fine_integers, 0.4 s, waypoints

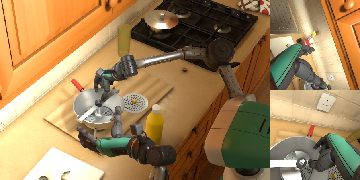R 634 -292 130, 16 18 -97, 71 -70 -1, 21, tips 16 22 123, 15 73 125, 7 44 74, -10 41 66, -22 39 59. L 507 106 416, 56 -83 -5, -74 -53 41, 96, tips 15 12 123, 21 -106 124, 4 -106 125, -13 -107 122, -28 -104 102. Base. Camera 240 917 1307, 15 -72 -67, -97 -25 5
63393,-29233,12951,-27882,-11641,-3259,2107,1588,2233,12347,1513,7306,12536,658,4374,7432,-963,4051,6615,-2155,3923,5915,50710,10599,41562,17268,-4908,13155,9600,1502,1196,12310,2112,-10565,12424,397,-10618,12530,-1257,-10691,12154,-2816,-10437,10222,0,0,0

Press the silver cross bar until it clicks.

63606,-29514,14736,-27823,-11487,-3746,1800,1479,2244,12439,1513,7006,12536,655,4390,7371,-963,4054,6630,-2112,3907,5856,51041,10462,41488,17287,-4903,13136,9600,1501,1195,12310,2112,-10563,12425,397,-10616,12531,-1258,-10692,12153,-2816,-10436,10223,7,-4,2
